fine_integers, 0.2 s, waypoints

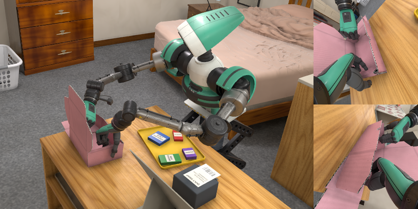R 706 -89 835, 62 -9 -78, 16 99 2, 0, tips 6 38 123, 18 46 121, 7 45 62, -10 44 55, -22 41 51. L 676 122 860, 21 19 -96, -22 96 15, 24, tips 11 -18 124, 17 -62 123, 6 -50 70, -10 -45 57, -22 -42 51. Base. Camera 1216 1120 1717, -53 -69 -49, -82 57 7
70583,-8942,83514,2055,24583,-463,0,593,3772,12300,1793,4615,12131,664,4523,6247,-1006,4354,5535,-2186,4143,5085,67650,12218,86038,-3023,28839,2519,2358,1097,-1769,12425,1715,-6242,12261,577,-5011,6988,-1044,-4525,5747,-2210,-4214,5095,0,0,0

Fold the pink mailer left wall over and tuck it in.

70694,-9025,82166,2008,24729,-630,0,1779,6765,10999,2087,2908,11128,660,4506,6242,-1019,4362,5517,-2121,4065,5109,68020,12250,85377,-2680,27877,4270,2295,1115,-1727,12444,1708,-6188,12252,572,-5055,6912,-1054,-4480,5803,-2181,-4220,5095,15,20,4
